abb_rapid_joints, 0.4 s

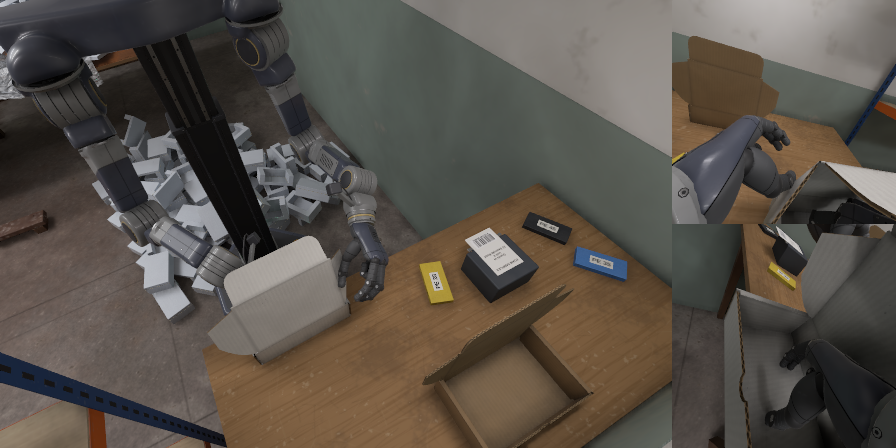R joints -4 30 -25 71 28 -64 -30, 535 27 856, 4 -1 -100, 59 81 1, 68, tips 12 0 124, 23 81 124, 6 86 125, -10 41 65, -21 39 59. L joints 34 17 -30 89 47 -43 19, 606 148 988, 38 -74 -56, -92 -34 -18, 39, tips 12 -23 123, 24 -76 125, 6 -77 126, -10 -41 67, -22 -40 59. Torso joints 651. Base. Camera 913 18 1643, -57 22 -79, 45 89 -8
T_ROB_R: MoveAbsJ [-3.6,29.5,-24.6,70.9,28.2,-63.5,-30.4], vmax, fine, tool0;
T_ROB_R: g_MoveTo 68.5;
T_ROB_R: Set_thumb [12.4,0.0,123.8];
T_ROB_R: Set_index [22.6,81.2,124.4];
T_ROB_R: Set_middle [6.1,85.8,124.8];
T_ROB_R: Set_ring [-9.8,40.8,64.7];
T_ROB_R: Set_little [-21.0,39.3,58.7];
T_ROB_L: MoveAbsJ [33.7,17.5,-30.1,88.9,47.2,-42.8,19.5], vmax, fine, tool0;
T_ROB_L: g_MoveTo 38.5;
T_ROB_L: Set_thumb [11.7,-22.8,123.4];
T_ROB_L: Set_index [24.0,-76.0,125.3];
T_ROB_L: Set_middle [6.1,-76.6,125.5];
T_ROB_L: Set_ring [-9.6,-40.5,66.5];
T_ROB_L: Set_little [-21.7,-39.5,59.5];
Set_torso [651.4];
Set_base [0.0,0.0,0.0];

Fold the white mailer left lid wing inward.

T_ROB_R: MoveAbsJ [-3.8,29.0,-24.8,69.2,28.3,-62.2,-31.1], vmax, fine, tool0;
T_ROB_R: g_MoveTo 53.8;
T_ROB_R: Set_thumb [14.7,6.9,124.6];
T_ROB_R: Set_index [23.4,85.7,125.5];
T_ROB_R: Set_middle [6.1,86.0,125.3];
T_ROB_R: Set_ring [-9.9,41.0,63.8];
T_ROB_R: Set_little [-20.6,39.3,58.9];
T_ROB_L: MoveAbsJ [32.9,17.3,-30.4,88.9,46.1,-42.2,20.9], vmax, fine, tool0;
T_ROB_L: g_MoveTo 56.3;
T_ROB_L: Set_thumb [23.8,-5.0,125.0];
T_ROB_L: Set_index [24.0,-75.9,125.2];
T_ROB_L: Set_ring [-9.6,-40.0,66.2];
T_ROB_L: Set_little [-21.6,-39.5,59.6];
Set_torso [650.5];
Set_base [0.0,-0.1,0.0];
